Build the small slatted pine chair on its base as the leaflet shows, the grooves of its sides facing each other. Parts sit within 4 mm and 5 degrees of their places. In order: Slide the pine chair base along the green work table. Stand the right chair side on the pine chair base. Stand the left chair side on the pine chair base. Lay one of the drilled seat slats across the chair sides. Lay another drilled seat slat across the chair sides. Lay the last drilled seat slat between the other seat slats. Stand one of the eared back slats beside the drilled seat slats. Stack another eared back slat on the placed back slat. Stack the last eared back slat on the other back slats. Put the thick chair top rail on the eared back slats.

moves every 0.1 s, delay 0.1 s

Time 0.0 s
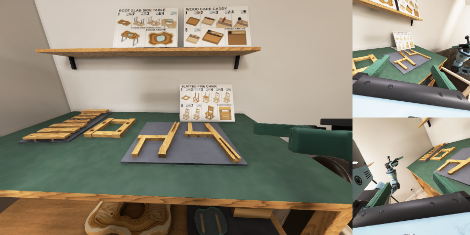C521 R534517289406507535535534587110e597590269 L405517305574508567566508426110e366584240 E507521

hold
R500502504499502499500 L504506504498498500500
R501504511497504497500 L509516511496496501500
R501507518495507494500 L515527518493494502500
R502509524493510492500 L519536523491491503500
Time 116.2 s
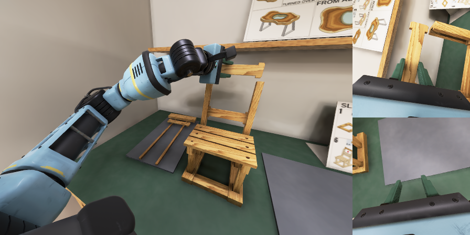C526 R600572254526582551589500454052e623560166 L555509371581516556492598484033e442536343 E543526

L500505500
L500505499
L500505499
L499505500
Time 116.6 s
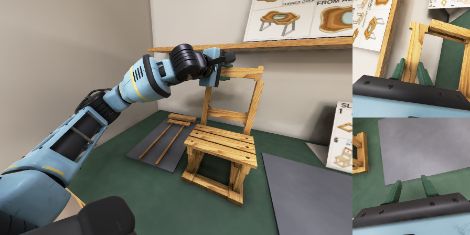C526 R600572254526582551589500454052e623560166 L555512371581516556492598484033e441537344 E543526

L499505500
L500504499
L500504498
L500505499
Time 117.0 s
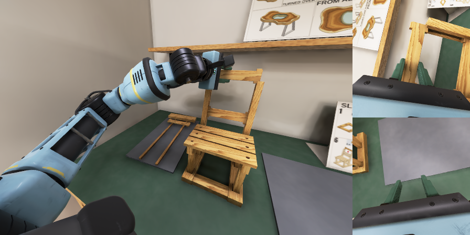C526 R600572254526582551589500454052e623560166 L555514370581516556492598484033e440538344 E543526

L500504499
hold
hold
L499510498
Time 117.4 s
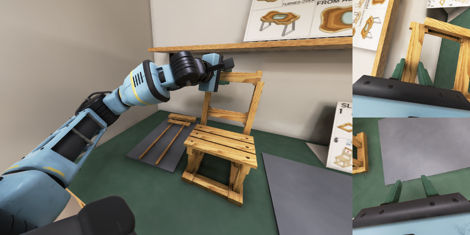C526 R600572254526582551589500454052e623560166 L555515370581516556492598484033e440539344 E543526

L498520497e493506500
L497525496
L497524496
L498525496
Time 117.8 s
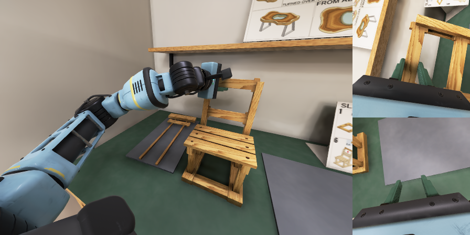C526 R600573254526582551589500454052e623560166 L554522369581516556492598484033e438541344 E543526

L498525496500500501500
L498524496
L498522496
L498517497
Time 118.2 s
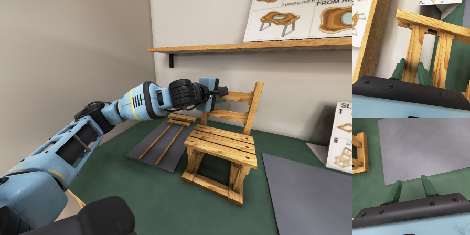C526 R600573254526582551589500454052e623560166 L553533367581516556491598484033e435547344 E543526

L499511498499499500500
L499507499
L500507499
hold
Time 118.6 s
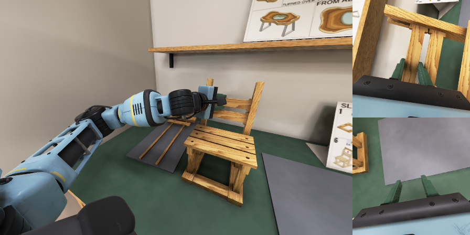C526 R600573254526582551589500454052e623560166 L553539366581517557491598484033e434550344 E543526

hold
L500502499500500500510
L500501499500500500507
hold
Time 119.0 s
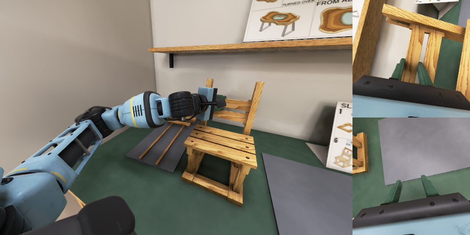C526 R600573254526582551589500454052e623560166 L553540366581516557492598484039e434550344 E543526

hold
L498501499
L490499494
L480497488499499500500e482493496
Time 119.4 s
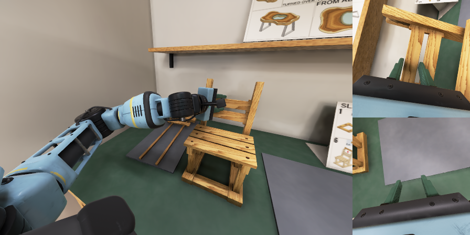C526 R600573254526582551589500454052e623560166 L552540366581516557492598484040e433550344 E543526

L474497486495496498500e480496496
L473498488491493495500e484498496
L477500494489491494500
L481499498489489493497
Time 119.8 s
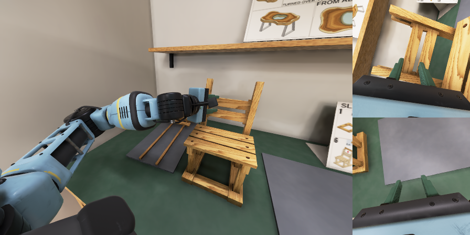C526 R600573254526582551589500454052e623560166 L542539361578517560497597477040e426549342 E543526

L484502499488489493500
L484501500488489493500
L483501500488489493500
L483502500488489493500
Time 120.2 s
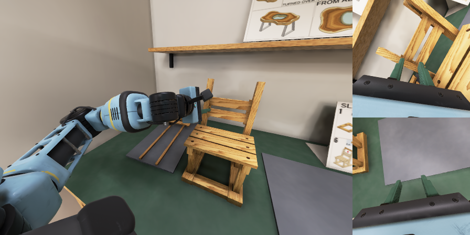C526 R600573254526582551589500454052e623560166 L534539360570521569512591461037e425549342 E543526

L484503501488489493500
L484503502488489493500
L484504503487489493500
L484506506488489493500
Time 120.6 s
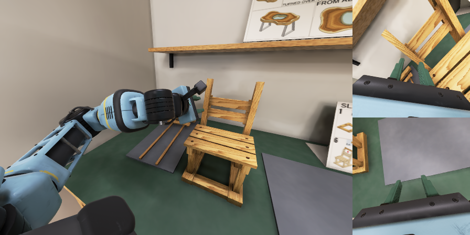C526 R600573254526582551589500454052e623560166 L527540361560527575529580448037e424549341 E543526

L485508509488489493500
L486510513488489493500
L487513519488489493500
L488518526488490493500e491503497
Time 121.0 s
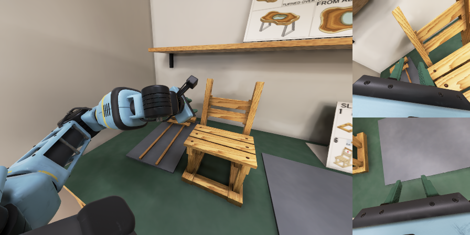C526 R600573254526582551589500454052e623560166 L520543364551535579546566441037e423550341 E543526

L490522535489490493500e492505497
L492525542490491494500e493506497
L494528544490491494500
L494528545490491494500
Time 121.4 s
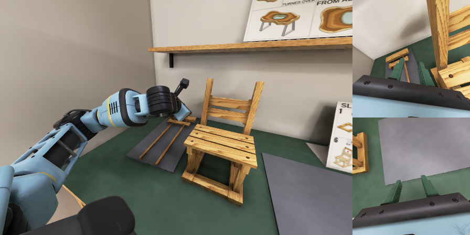C526 R600573254526582551589500454052e623560166 L516553379543544579562550439037e420552340 E543526

L495528545491492494500
L495527544491492494500
L495528544490491494500
L495528544490491494500
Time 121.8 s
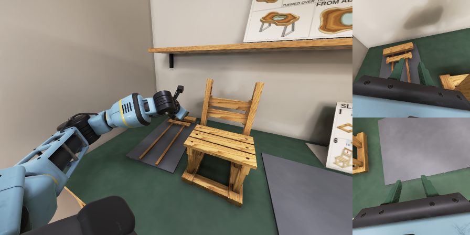C526 R601573254526582551589500454052e623560166 L514565399536552577574534442037e421556340 E543526

L495528544491492495500
L495528544491492495500
L496527545491492494500e522504505
L496527544491492494500
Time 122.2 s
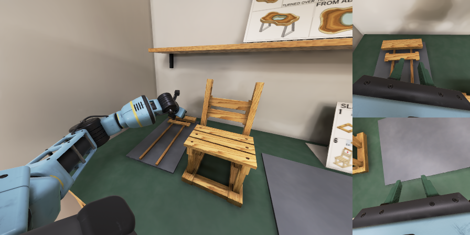C526 R601573254526582551589500454052e623560166 L511578419531561573583520448037e428560342 E543526

L496525541491492494500
L497523539492492495500
L497519532494494496500
L498514524495495497500
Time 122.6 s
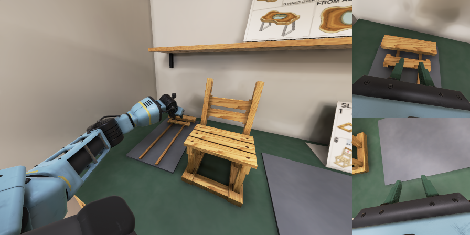C526 R600572254527582551589500454052e623560166 L509589437528569567590505457037e442561344 E543526

L499508514497497498500
hold
hold
hold
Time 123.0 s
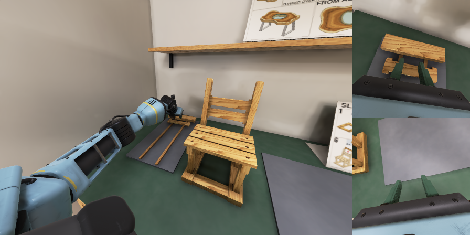C526 R600572254526582551589500454052e623560166 L508594444527571565592500462037e451560344 E543526

L506504505
L511509509501501500500
L511512509
L507513507
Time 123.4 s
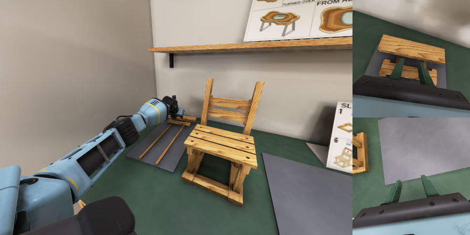C526 R600572254526582551589500454052e623560166 L511595446527571565592500461037e456560344 E543526

L504514504
L502513502
L500509501
L500503499
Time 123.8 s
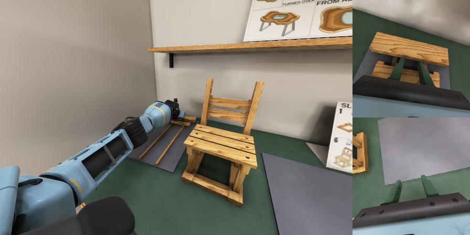C526 R600572254526582551589500454052e623560166 L513601448527571565592501461037e464560343 E543526

L497500492
L493500485
L490501480
L489501475
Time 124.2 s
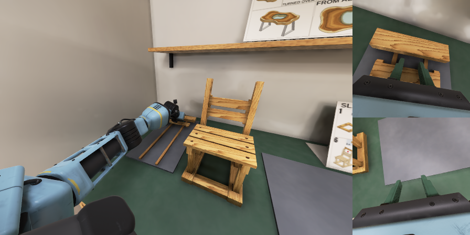C526 R600572254526582551589500454052e623560166 L511602445527570566592501461037e455563343 E543526

L488501472
L488501472
L488501472
L488501472
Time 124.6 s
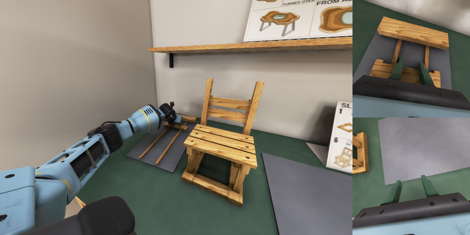C526 R600572254526582551589500454052e623560166 L506602433527570566592501461037e437566342 E543526

L489501472
L489501473
L488501473
L488501472
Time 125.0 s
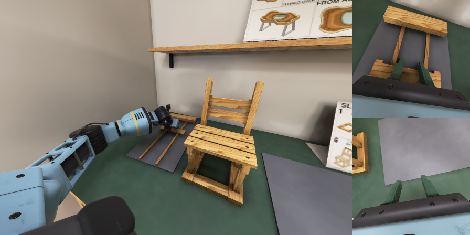C526 R600572254526582551589500454052e623560166 L501602421528570566592501461037e423566340 E543526

L488501472
L488501473
L489501475
L491501477
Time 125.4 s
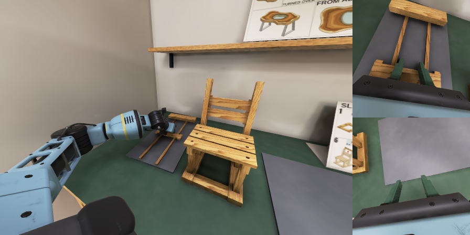C526 R600572254526582551589500454052e623560166 L496602408528570566592500461037e413563336 E543526

L494501484
L497501493
hold
hold
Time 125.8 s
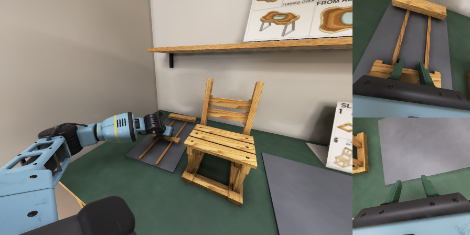C526 R600572254526582551589500454052e623560166 L493602401528570566592500461037e408562333 E543526

L500488500500501500500
L500477500500504501500
L500478500499509502500
L499488499499514503503
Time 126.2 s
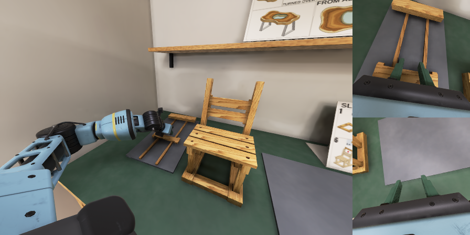C526 R600572254526582551589500454052e623560166 L493597401529571565591501458037e407560333 E543526

L498495499499517503500
L498498499498518503500
L499498498498517504500
L498497498499517504505
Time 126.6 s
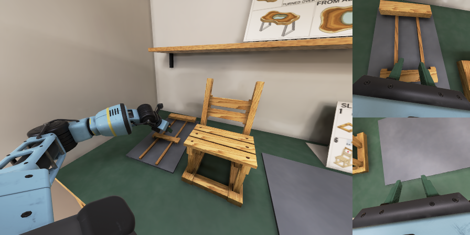C526 R600572254526582551589500454052e623560166 L492594401540574555578504438040e404557332 E543526

L498497498499518503500
L498498499498518503500e499494500
L498498498498518504500
L498497498499517504504
